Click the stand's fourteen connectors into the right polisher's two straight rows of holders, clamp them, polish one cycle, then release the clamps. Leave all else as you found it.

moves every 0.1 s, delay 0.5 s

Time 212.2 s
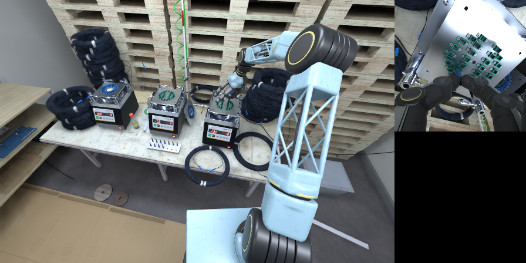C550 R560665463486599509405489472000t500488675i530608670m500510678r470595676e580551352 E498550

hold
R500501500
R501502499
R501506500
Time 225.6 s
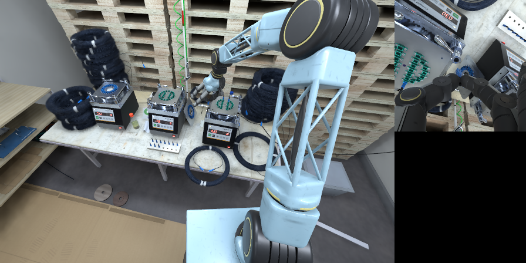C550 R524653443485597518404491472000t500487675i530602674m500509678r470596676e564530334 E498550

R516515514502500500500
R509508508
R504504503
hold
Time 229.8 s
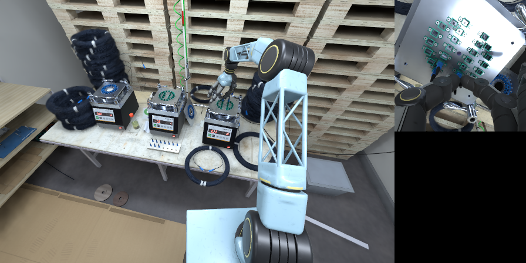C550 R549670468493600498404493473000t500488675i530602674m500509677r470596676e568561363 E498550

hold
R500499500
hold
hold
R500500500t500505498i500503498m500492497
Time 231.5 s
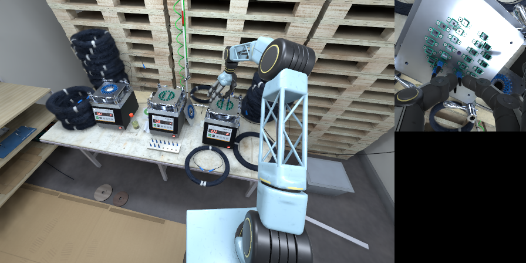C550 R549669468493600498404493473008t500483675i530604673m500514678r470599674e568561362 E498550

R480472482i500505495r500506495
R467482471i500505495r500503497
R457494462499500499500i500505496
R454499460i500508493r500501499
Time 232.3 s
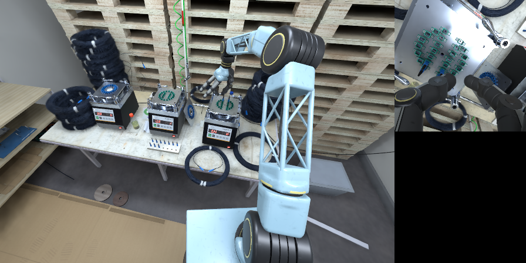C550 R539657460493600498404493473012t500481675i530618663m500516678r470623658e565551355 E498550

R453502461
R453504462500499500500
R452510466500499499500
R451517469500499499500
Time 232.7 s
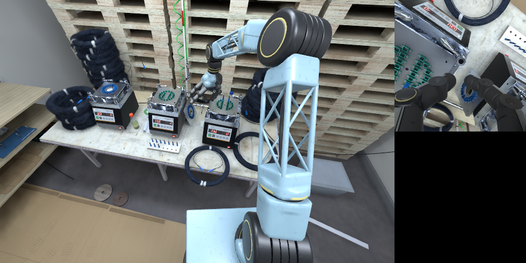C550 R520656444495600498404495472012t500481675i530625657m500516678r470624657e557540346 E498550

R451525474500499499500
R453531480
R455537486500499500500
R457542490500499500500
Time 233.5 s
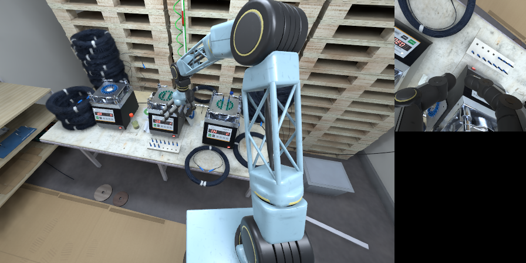C550 R484665419497600499405497470012t500481675i530625657m500516678r470624657e539534339 E498550

R462547498501499500500
R462548498
R462548498501499500500
R462548498501499500500
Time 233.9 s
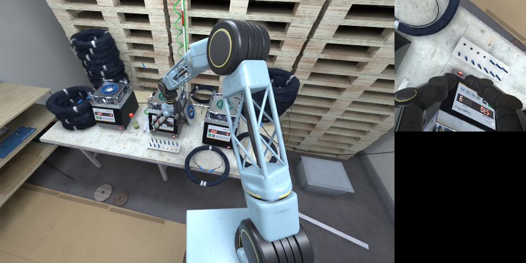C550 R465685416499600499405499469012t500481675i530625657m500516678r470624657e527544347 E498550

R464545498
R469539499
R477530500
R484520500
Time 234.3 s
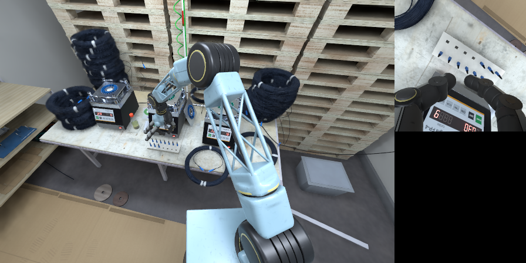C550 R452702416500600499405499468012t500481675i530625657m500516678r470624657e514558354 E498550

R491511500
hold
R500501500
hold
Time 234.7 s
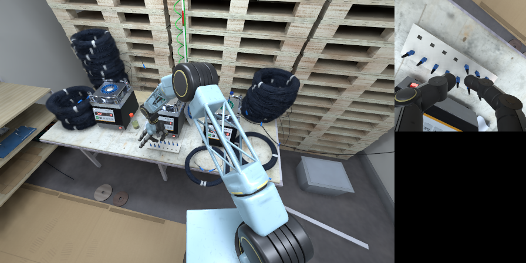C550 R436721415500600499405500468012t500481675i530625657m500516678r470624657e501574358 E498550

hold
hold
R500506500
R500512500
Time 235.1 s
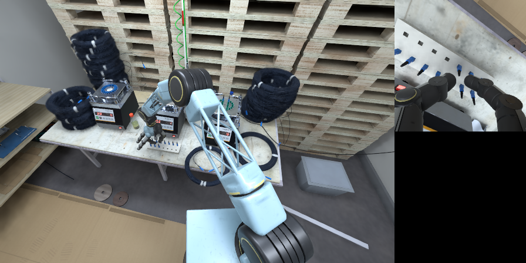C550 R433725415500600500405500468012t500481675i530625657m500516678r470624657e497579359 E498550

R501518500
R501518500
R501515500
R500509500501500500500
R500504500
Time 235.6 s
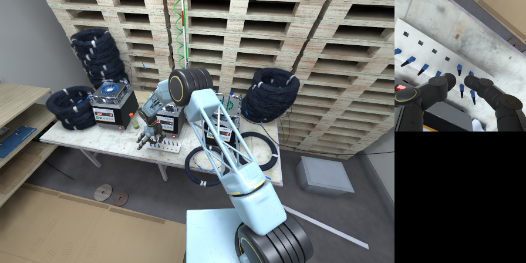C550 R433726415500600500405500468012t500481675i530625657m500516678r470624657e497579359 E498550

hold
hold
R501501501
R501502501
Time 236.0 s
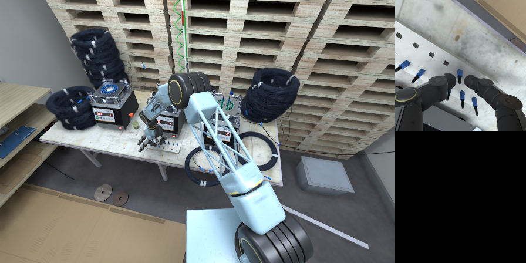C550 R433732415500600499405500468012t500481675i530625657m500516678r470624657e496583360 E498550

hold
hold
hold
Rt500501500m500499500
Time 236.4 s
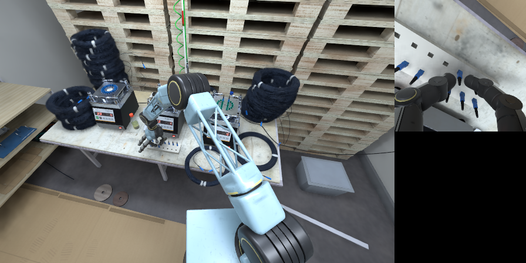C550 R433733415500600500405500468012t500481675i530625657m500516678r470624657e495584360 E498550

Rt500504500m500496500
hold
Rt500504500m500496500
Rt500504500m500496500
Rt500504500m500496500
Rt500501500m500499500
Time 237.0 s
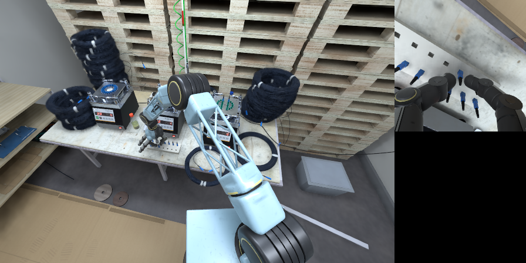C550 R433733415500600500405500468012t500481675i530625657m500516678r470624657e495584360 E498550

Rt500503499i500498502m500494498r500499501
Rt500507497i500493506m500488495r500495505
Rt500510495i500493506m500483492r500493506
Ri500492506r500492506
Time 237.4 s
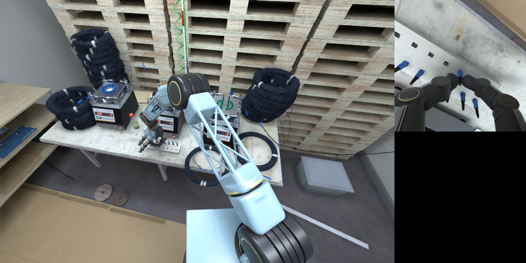C550 R433733415500600500405500468004t500485675i530625657m500512678r470624657e495584360 E498550

Rt500511495i500492506m500484492r500492506
Ri500492506r500492506
Ri500492505r500492505
Ri500492505m500484493r500492505
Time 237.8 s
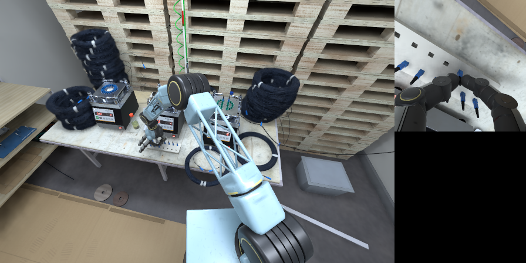C550 R433733415500600500405500468001t500487676i530624658m500511678r470624657e495584360 E498550

Ri500492505r500492505
R500498500i500492505r500492505
R500494500i500493504r500492504
R501486500
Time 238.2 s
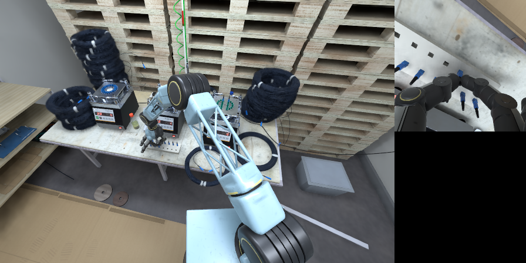C550 R433733415500600500405500468000t500488675i530612667m500509677r470613666e495584360 E498550

R501478500
R500470500i500498501r500497501
R500468499
R500474500
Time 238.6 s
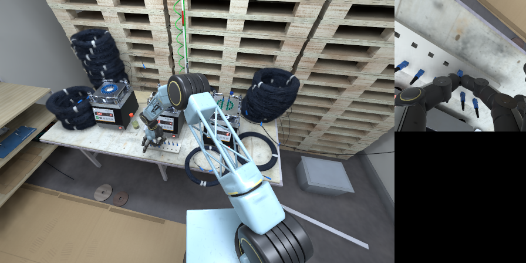C550 R433733415500600500405500468000t500488675i530603673m500510677r470603673e495584360 E498550

R500487500
R499497500
hold
hold
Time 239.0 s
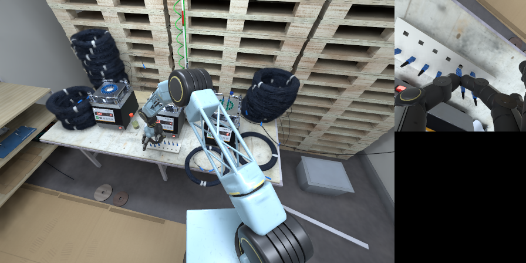C550 R433725415500600500405500468000t500488675i530598675m500510677r470597675e497578359 E498550

R507494500
R516486500
R526474501
R533467500501500501500
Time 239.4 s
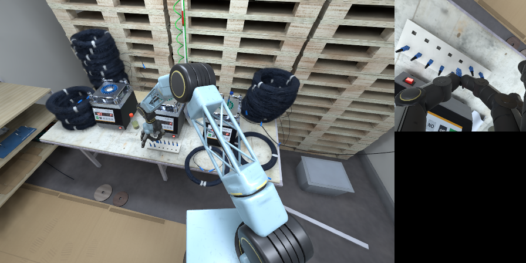C550 R433718415500600500405500468000t500488675i530597676m500510677r470595676e499574357 E498550

R538463501501501502500
R541461500502501502500
R541459501
R540459500502500502500
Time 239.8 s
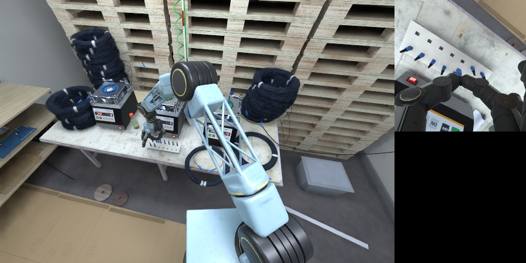C550 R436715415500600500405500468000t500488675i530597676m500510677r470595676e501571356 E498550

R540459500
R542460500502501502500e533464474
R541460500502501502500
R540460500502501502500
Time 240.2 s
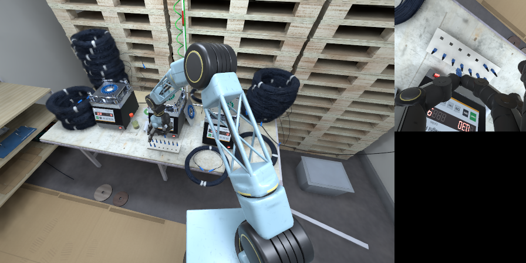C550 R450701415498600503405499468000t500488675i530597676m500510677r470595676e513556352 E498550

R542460502502501502500
R543462503502501502500
R544465506502501502500
R546469510502501503500
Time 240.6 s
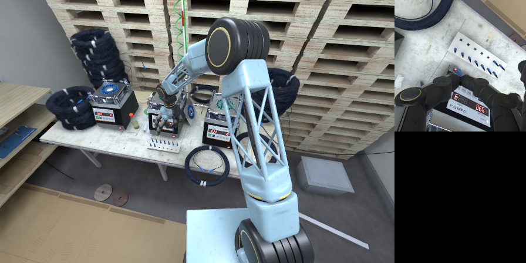C550 R466684415495600506405497468000t500488675i530597676m500510677r470595676e527541344 E498550

R548475516502501503500
R550480519502501502500
R550486523502501502500
R550491527503501502500
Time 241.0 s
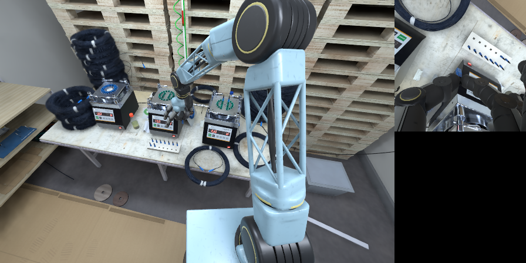C550 R481669416492599510405495469000t500488675i530597676m500510677r470595676e540529333 E498550

R549497530503501503500
R548500532503500503500
R547503532502501502500
R548502534503501502500
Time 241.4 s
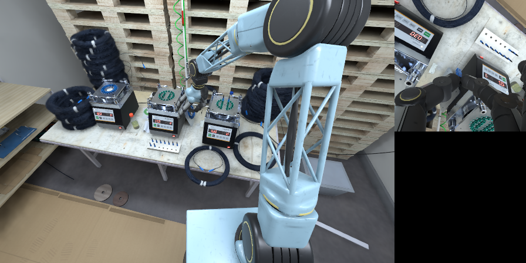C550 R502656422488598514405493470000t500488675i530597676m500510677r470595676e552524326 E498550

R547504533503501502500
R547506533503501502500
R546512532
R543517531502500501500
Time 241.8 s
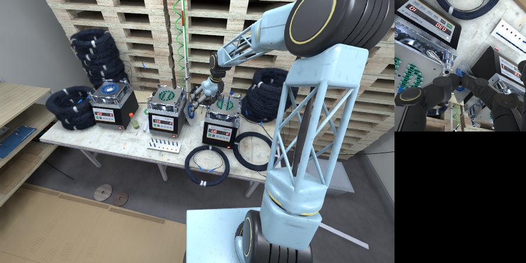C550 R522653433485597518405490471000t500488675i530597676m500510677r470595676e563526328 E498550

R536520526502500501500
R528519519502501501500
R518514512
R509508507501500500500
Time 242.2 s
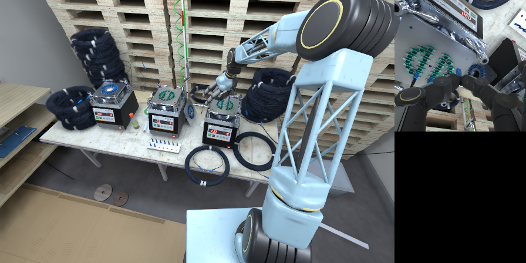C550 R541654446482596521405488472000t500488675i530597676m500510677r470595676e573532334 E498550

R503504503
R501502500501500500500
hold
hold
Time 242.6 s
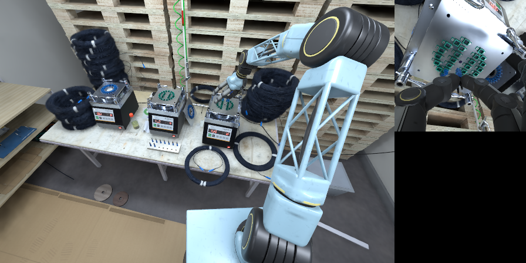C550 R556661457481596522405487472000t500488675i530597676m500510677r470595676e582540341 E498550

R500501500
hold
hold
R500504500500499501500
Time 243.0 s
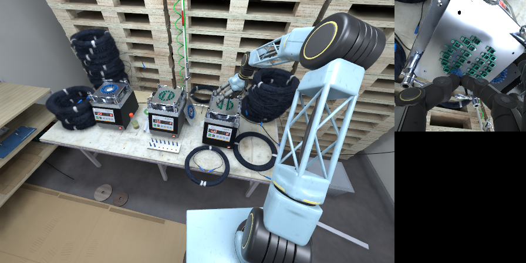C550 R559663459480595523405487472000t500488675i530597676m500510677r470595676e584542342 E498550

R501507499501498502500
R502507499
R502504498
R500502497
R501502497
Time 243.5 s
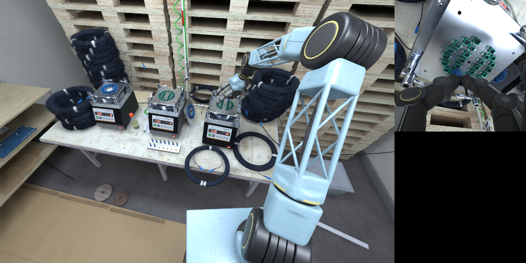C550 R559663459480595524405487472000t500488675i530597676m500510677r470595676e584542342 E498550

R502501497
R502501498499500500500
R500501501495500498500
R498501505490500495500
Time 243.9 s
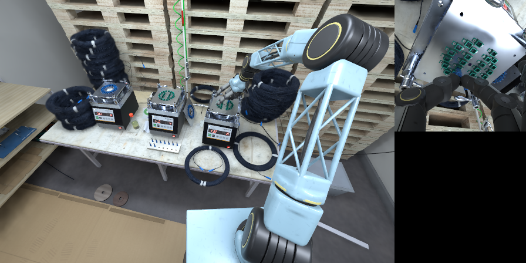C550 R559665459478595524406486470000t500488675i530597676m500510677r470595676e586543342 E498550

R495501508488500493500
R494502509487500493500
R495502509487500493500
R496503509488500493500
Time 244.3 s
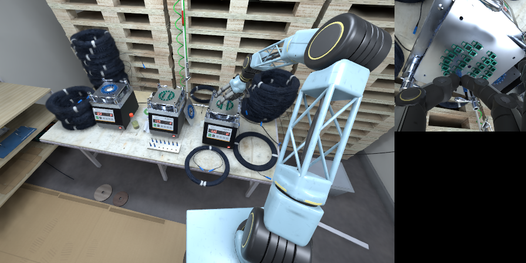C550 R559665457478595524406486470000t500488675i530597676m500510677r470595676e587543342 E498550

R496502506492500495500
hold
hold
hold
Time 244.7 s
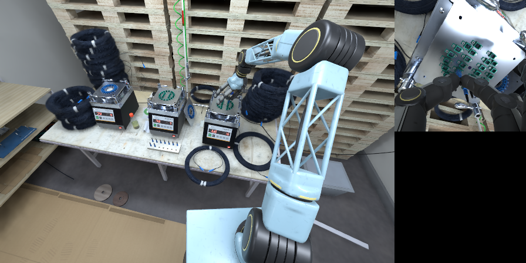C550 R558665460485598510405488472000t500488675i530597676m500510677r470595676e580548349 E498550

hold
hold
R500505500
R500509500t500510496i500499500m500483492
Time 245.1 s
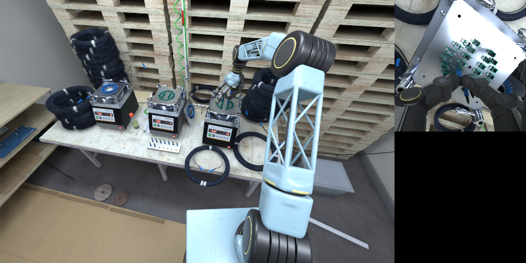C550 R557666462491600498404491473000t500488675i530597676m500510677r470595676e575555356 E498550

R500512500
R500511500
R500512499i500498500
R500513500
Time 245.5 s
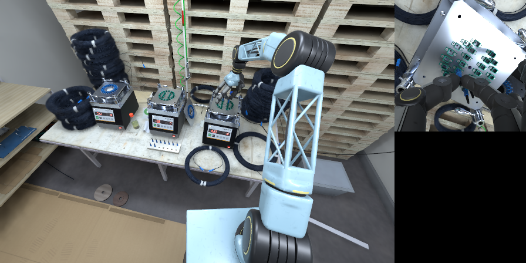C550 R557666462492600498404491473000t500488675i530597676m500510677r470595676e574554356 E498550

R501511500
hold
R500505499
R500502499
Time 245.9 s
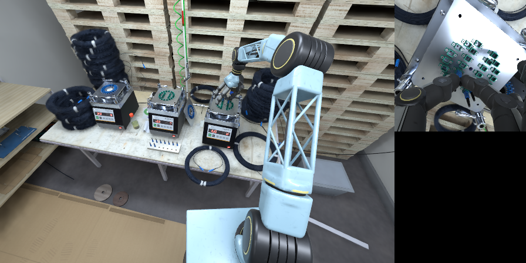C550 R557668462492600498404492473000t500488675i530596676m500510677r470595676e574555358 E498550

R500500499
R500498500
hold
hold
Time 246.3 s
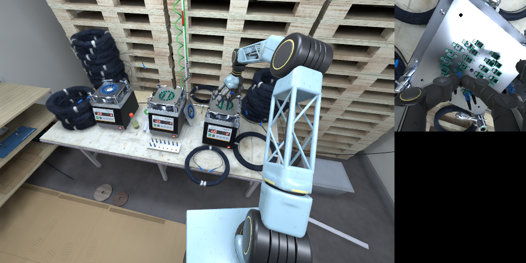C550 R557670462492600498404491473000t500488675i530594676m500510677r470595676e575556358 E498550

hold
Rt500508497m500487494
Rt500503499m500496498
R500500500t500499500m500501500
